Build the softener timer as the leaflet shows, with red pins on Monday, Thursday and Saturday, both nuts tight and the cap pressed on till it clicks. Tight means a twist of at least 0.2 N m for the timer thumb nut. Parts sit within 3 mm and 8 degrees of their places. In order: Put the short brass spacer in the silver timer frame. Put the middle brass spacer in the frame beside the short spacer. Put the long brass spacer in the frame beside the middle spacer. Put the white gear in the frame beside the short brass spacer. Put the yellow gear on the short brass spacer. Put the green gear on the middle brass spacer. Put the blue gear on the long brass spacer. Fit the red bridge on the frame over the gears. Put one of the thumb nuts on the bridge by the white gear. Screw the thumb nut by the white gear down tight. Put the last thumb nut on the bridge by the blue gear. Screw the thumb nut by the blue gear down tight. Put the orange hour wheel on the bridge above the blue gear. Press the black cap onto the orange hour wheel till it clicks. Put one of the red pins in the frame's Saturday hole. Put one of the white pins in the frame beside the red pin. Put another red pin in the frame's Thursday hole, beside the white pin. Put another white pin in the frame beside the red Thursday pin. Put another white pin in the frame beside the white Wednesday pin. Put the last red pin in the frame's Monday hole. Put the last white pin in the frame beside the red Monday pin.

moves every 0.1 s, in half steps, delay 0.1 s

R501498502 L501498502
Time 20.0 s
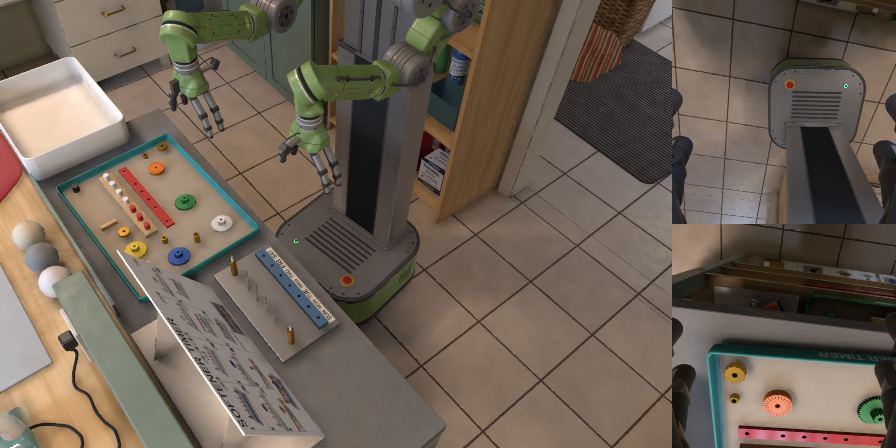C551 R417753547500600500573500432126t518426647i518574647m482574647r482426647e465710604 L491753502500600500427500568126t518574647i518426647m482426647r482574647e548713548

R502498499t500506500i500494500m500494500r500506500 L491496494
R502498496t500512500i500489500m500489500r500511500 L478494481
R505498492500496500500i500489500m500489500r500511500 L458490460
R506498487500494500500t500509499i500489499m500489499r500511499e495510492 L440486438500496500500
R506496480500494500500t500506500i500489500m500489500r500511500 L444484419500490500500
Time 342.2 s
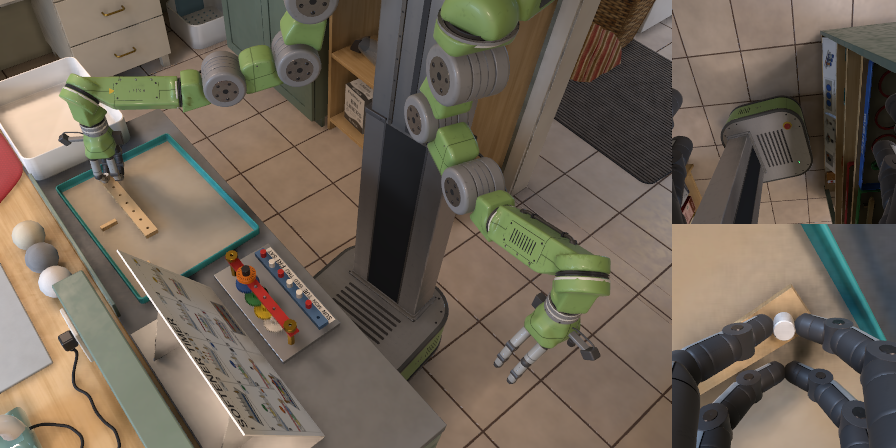C551 R367771512500600500487500599012t519486646i518514647m482507647r482493647e442709528 L601749381500600500414500449126t518574647i518426647m482426647r482574647e573708449

hold
Rt500508497
Ri500490497m500492497r500508497
hold
Ri500489496m500492496r500509496
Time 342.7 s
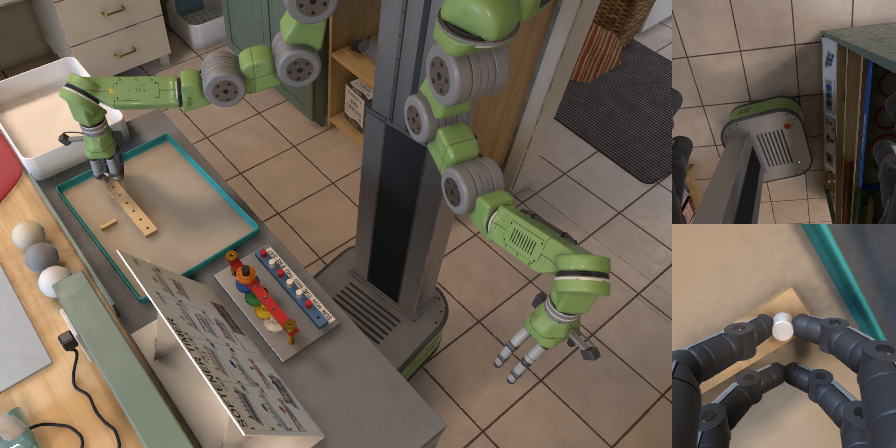C551 R367771512500600500487500599009t519487647i518512646m482506645r482494646e442709528 L601749381500600500414500449126t518574647i518426647m482426647r482574647e573708449

R502496501m500491496
R502480501t500508497i500488495
R506462499500502500500r500510496
R521444486500504500500t500509496m500490495r500510495
R541436471500506500500i500487495m500489495r500511495
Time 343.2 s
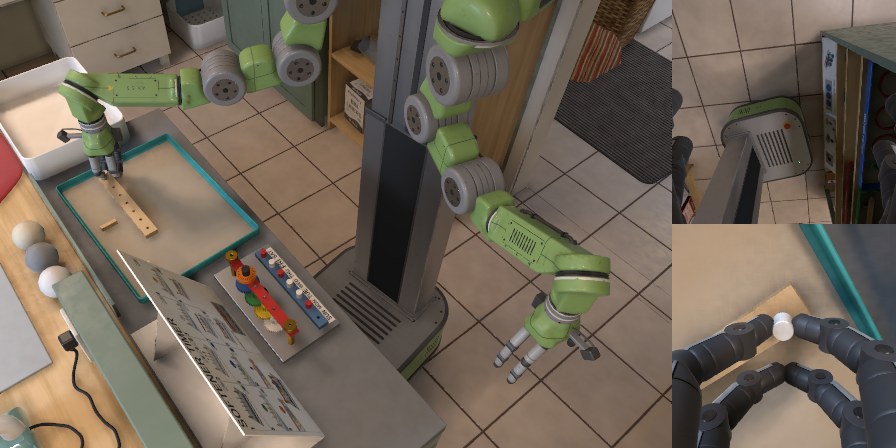C551 R367768512500600500488500599009t519487647i518512647m482506646r482494646e443707528 L600748381500600500414500449126t518574647i518426647m482426647r482574647e573708449

R568438450500510500500t500511496i500485494m500488494r500513494
R589448433501514498500t500511495i500483493m500486493r500514493
R602458423500516497500
R607468421500516497500t500511495
R609476418500518497500
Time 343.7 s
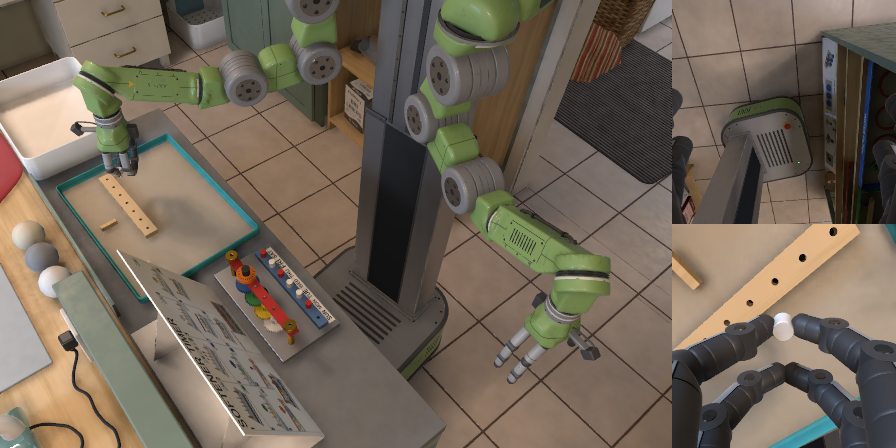C551 R384754499499600500497500600008t519488646i518512647m482506645r482495646e456706526 L601749381500600500414500449126t518574647i518426647m482426647r482574647e573708449

R609480418500520497500
R609484418500522497500
R609486418500522497500
R609488418500522497500
R609490418500522497500
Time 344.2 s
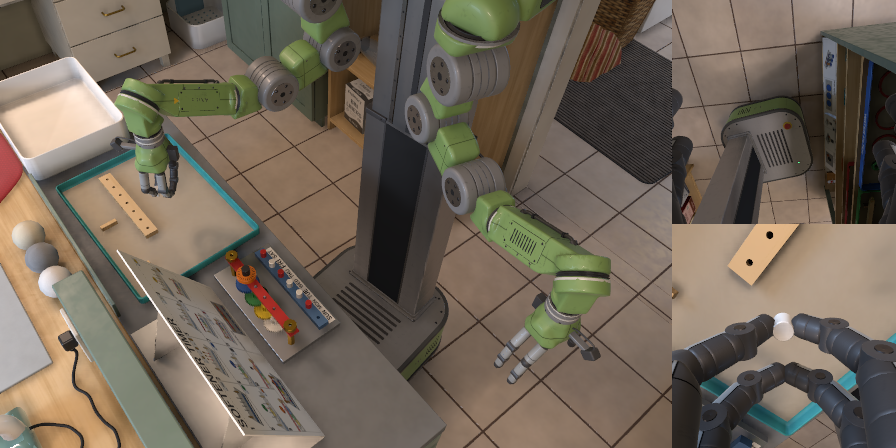C551 R412748478499600500515500599008t519488646i518512647m482506645r482495646e471708523 L601749381500600500414500449126t518574647i518426647m482426647r482574647e573708449

R609492418500524497500
R609494418498524499500
R609496418498524499500
R609498421498524499500e518498468
R611498419498522496500e519490464
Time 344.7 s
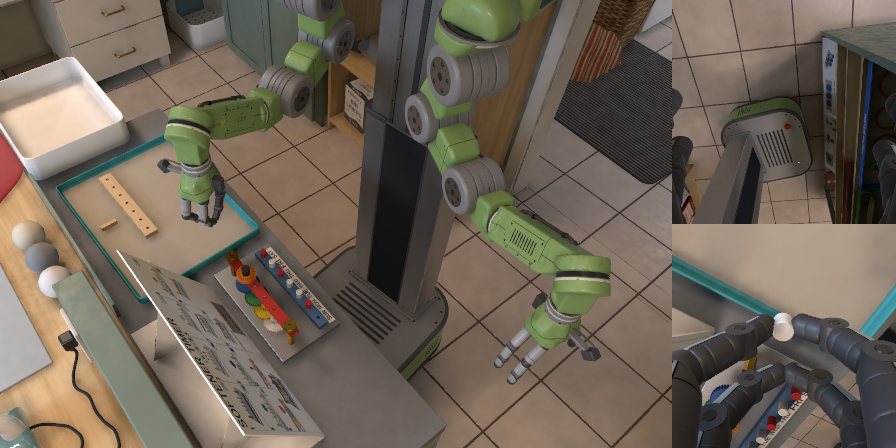C551 R439746456498600501535500594008t519488646i518512647m482506645r482495646e478709518 L601749381500600500414500449126t518574647i518426647m482426647r482574647e573708449

R609500418497522498500e520486459 Le500500500
R609504418498522499500e522486453 Le500504500
R609506421498522499500e523494446
R609508421498520499500e526500439
R609512421497520498500
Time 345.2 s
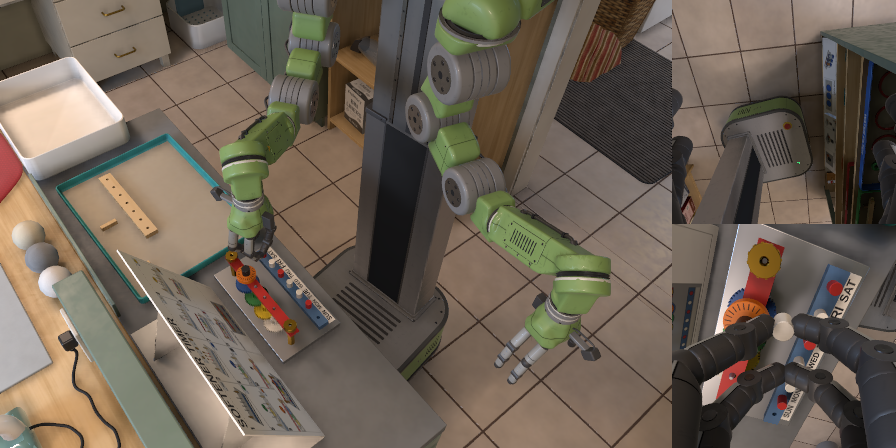C551 R464747437499600501551500586008t519488646i518512647m482506645r482495646e483706507 L601749381500600500414500449126t518574647i518426647m482426647r482574647e573709449

R608518420497518498500
R607524421498516499500
R595534430498514499500
R583542441496512499500
R556550463496508499500
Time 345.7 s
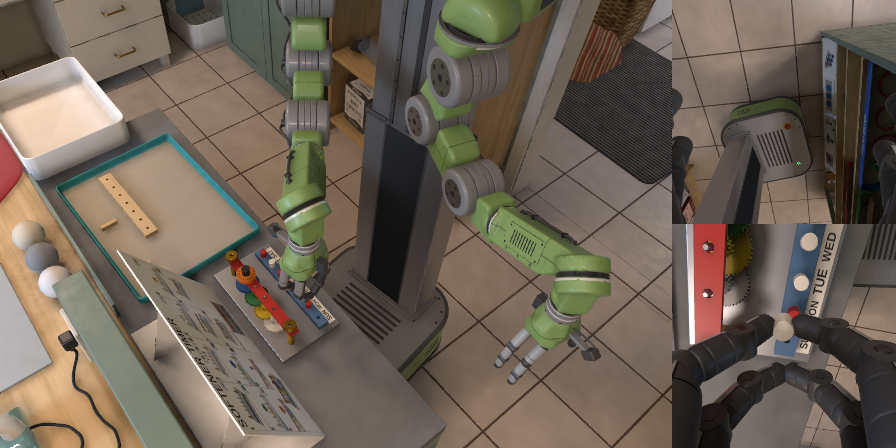C551 R493753415499600502565499576008t519488646i518512647m482506645r482495646e492707489 L601749380500600500414500449126t518574647i518426647m482426647r482574647e573709449

R531552481496506499500
R512546494
R504534501
R500518503
hold
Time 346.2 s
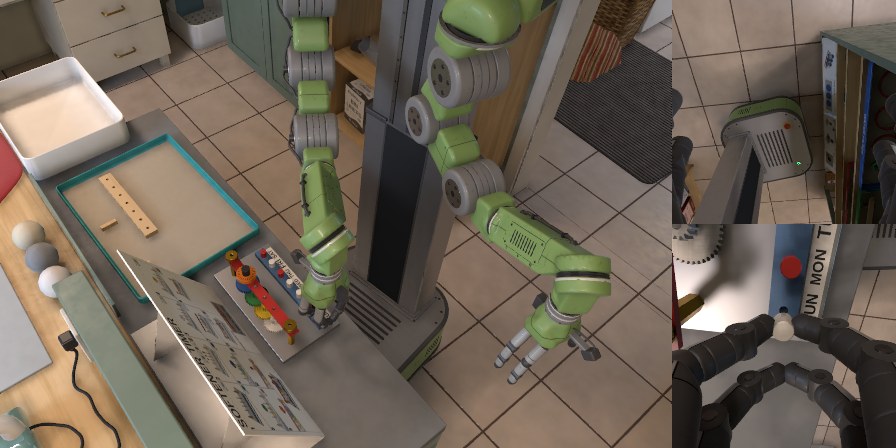C551 R501764409499600500568500573008t519488646i518512647m482506645r482495646e495712485 L601749381500600500414500449126t518574647i518426647m482426647r482574647e573709449

hold
hold
hold
hold
hold
R499498504
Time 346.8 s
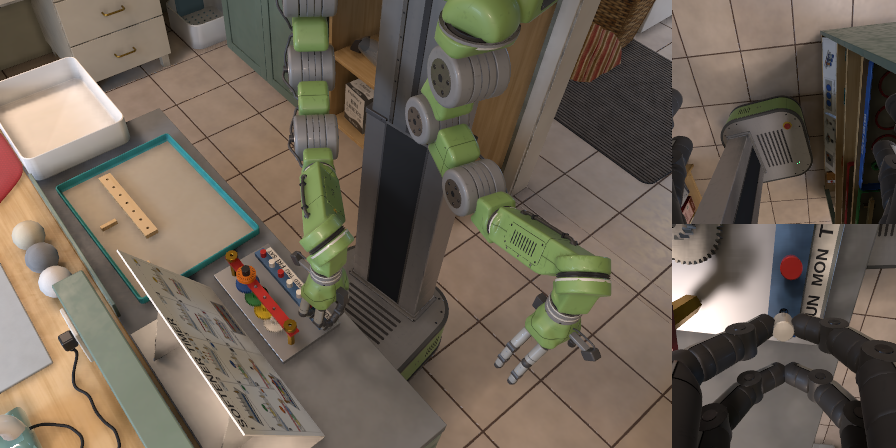C551 R501765409500600500568501573008t519488646i518512647m482506645r482495646e495712485 L601749380500600500414500449126t518574647i518426647m482426647r482574647e573709449

hold
R499500504
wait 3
R499500504
R499502504
R499506504
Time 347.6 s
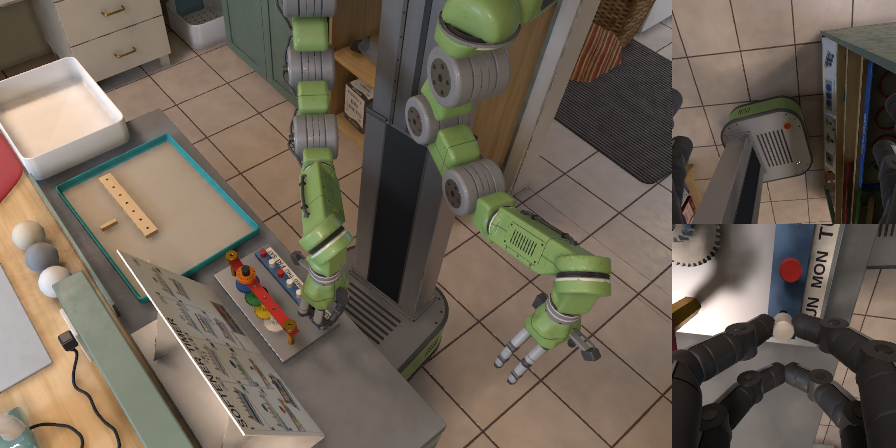C551 R501766409499600500568500573008t519488646i518512647m482506645r482495646e495713486 L601749380500600500414500449126t518574647i518426647m482426647r482574647e573709449

R500510503
R500510503
R500510503
R500510503
R500508503
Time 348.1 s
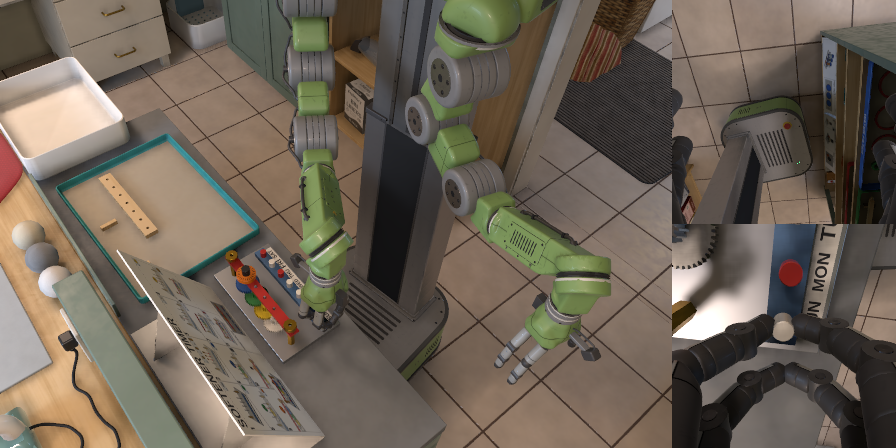C551 R501768409499600500568501573008t519488646i518512647m482506645r482495646e495713486 L601749380500600500414500449126t518574647i518426647m482426647r482574647e573709449

hold
hold
Rt500509496i500488495m500489495r500511495
Rt500503499i500496499m500496499r500504499
Rt500499500i500501500m500501500r500499500
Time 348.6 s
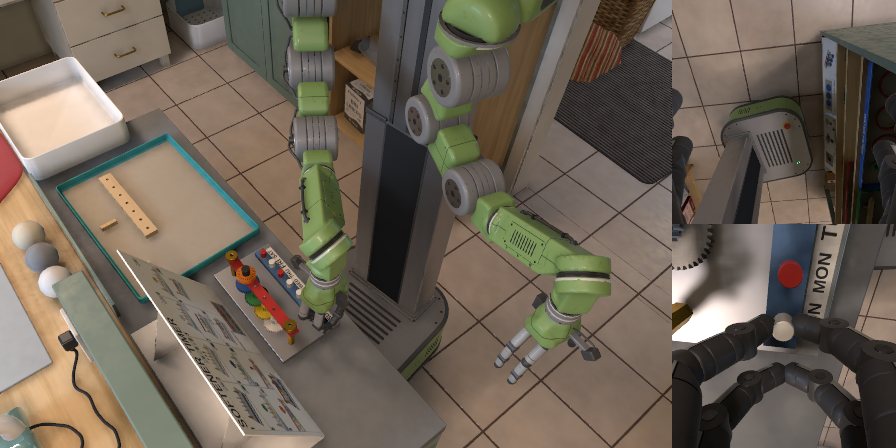C551 R501769409499600500568500573008t519488646i518512647m482506645r482495646e495714486 L601749381500600500414500449126t518574647i518426647m482426647r482574647e573709449

R499496504t500499500i500501500m500501500r500499500
R499480504t500498500i500502500m500502500r500498500
R499462502t500498500i500502500m500502500r500498500
R498440503t500494500i500505500m500507500r500493500
R490426510t500495500m500509500r500490500
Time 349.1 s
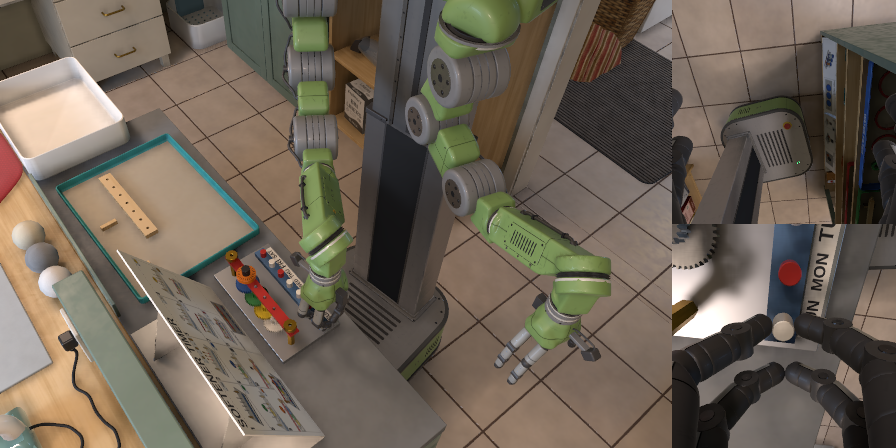C551 R501766409500600500568501573014t519485647i518515647m482508646r482492646e495713486 L601749380500600500414500449126t518574647i518426647m482426647r482574647e573709449

R464422525t500498500i500503500
R436430541m500506501
R408444557
R389462568
R380478573503500500500r500499500
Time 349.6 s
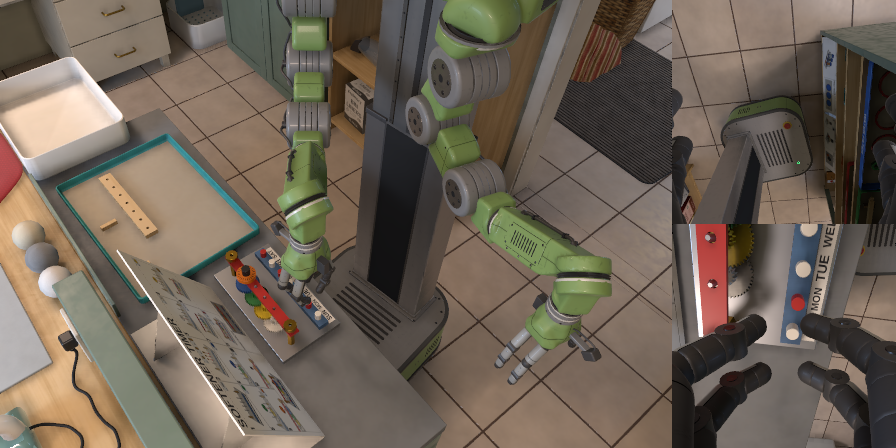C551 R489748416500600499568501573021t519482647i518519647m482518647r482483646e490707491 L601749380500600500414500449126t518574647i518426647m482426647r482574647e573709449

R377486573
R377492573
R379498575
R379502575
R379504575e470480537 Le500502500
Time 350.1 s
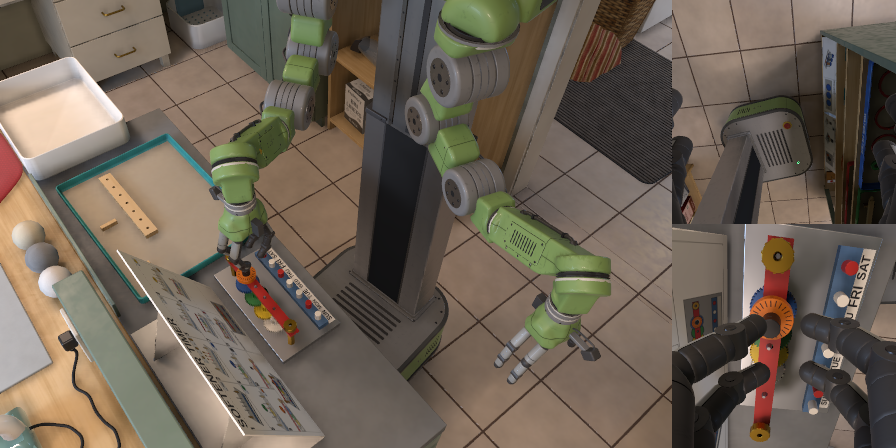C551 R458745434500600499568500573021t519482647i518519647m482518647r482482646e480706505 L601749381500600500414500449126t518574647i518426647m482426647r482574647e573709449

R381506571e468486531
R389506568e468494521
R407508559e470502515
R423504548e476494511 Le500502500
R447504534
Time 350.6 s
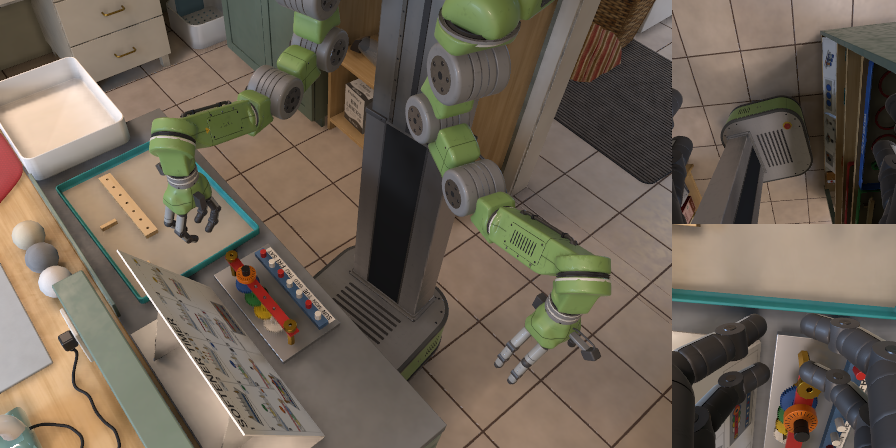C551 R430746451500600500568500573021t519482647i518519647m482518647r482482646e472704512 L601749381500600500414500449126t518574647i518426647m482426647r482574647e573709449

R466500524
R484500513
hold
hold
hold
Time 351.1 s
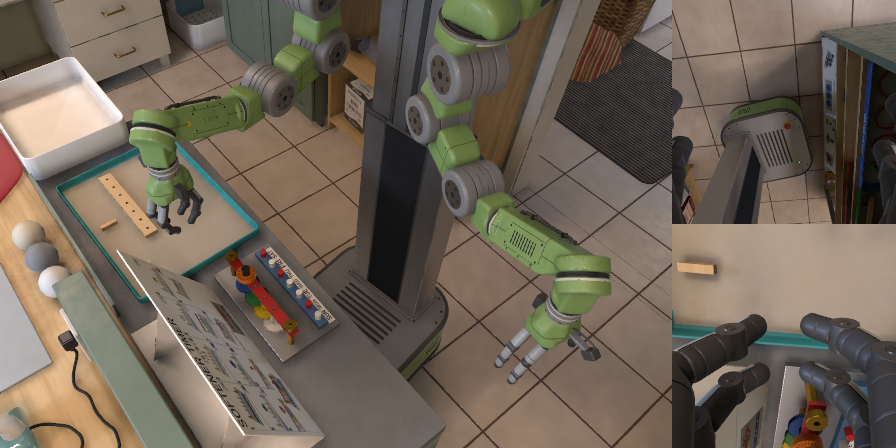C551 R422747456500600500568500573021t519482647i518519647m482518647r482482646e470703514 L601749381500600500414500449126t518574647i518426647m482426647r482574647e573710448

hold
hold
hold
hold
hold
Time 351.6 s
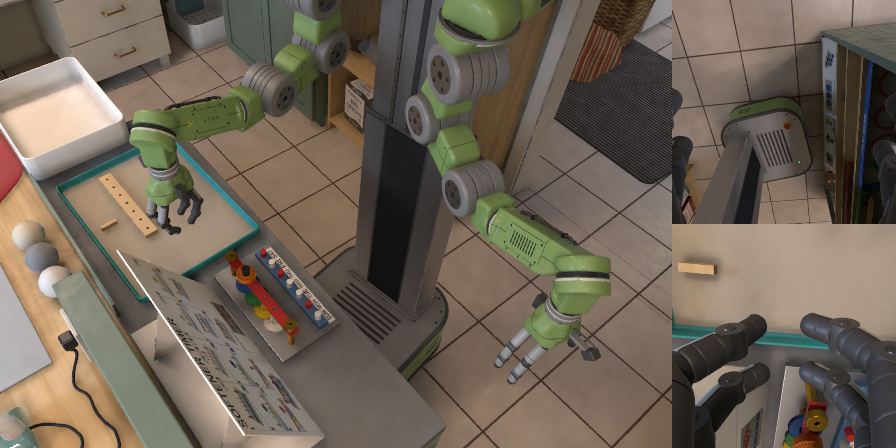C551 R422747456500600500568500573021t519482647i518519647m482518647r482482646e470704514 L601749381500600500414500449126t518574647i518426647m482426647r482574647e573710448

hold
hold
hold
hold
hold
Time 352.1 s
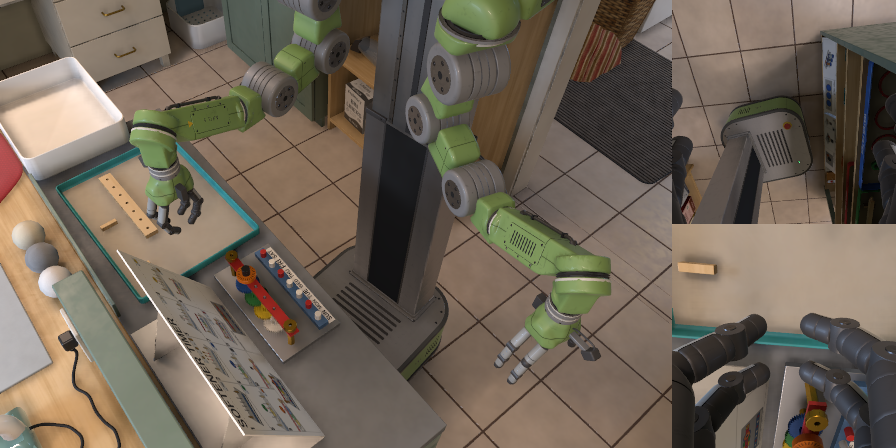C551 R422747456500600500568500573021t519482647i518519647m482518647r482482646e470704514 L601749381500600500414500449126t518574647i518426647m482426647r482574647e573710448

done
